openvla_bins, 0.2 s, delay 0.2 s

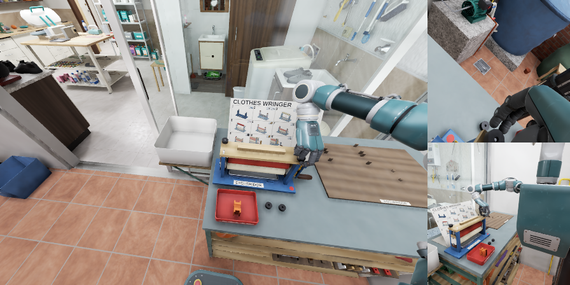R 316 52 533, -1 69 73, 6 72 -69, 29, tips 14 25 124, 23 68 125, 6 69 125, -10 40 66, -21 39 60. Base. Camera 622, 0 -69 -72

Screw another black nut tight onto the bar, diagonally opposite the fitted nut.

128 128 128 128 128 128 63 129 132 128 128 124 128 128 125 128 128 128 128 128 128 128 128 128 128
